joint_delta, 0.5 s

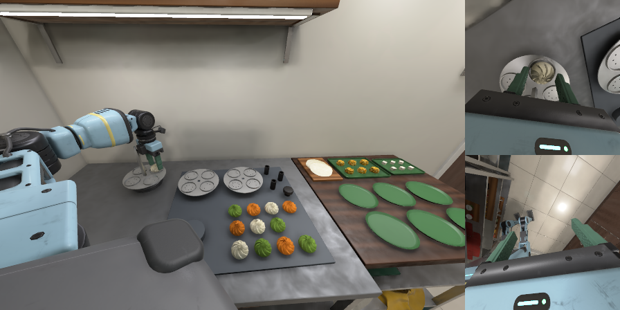R joints 45 124 11 120 -47 95 -149, 314 -386 1153, 0 0 -100, 0 -100 0, 110. L joints 107 103 -82 81 93 -87 -7, 297 725 910, 0 0 -100, 26 -97 0, 54. Torso joints 387. Base. Head 49 32. Camera 181 68 1312, 56 64 -52, 75 -66 0

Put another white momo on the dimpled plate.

L541479532625488432635500 B500500500
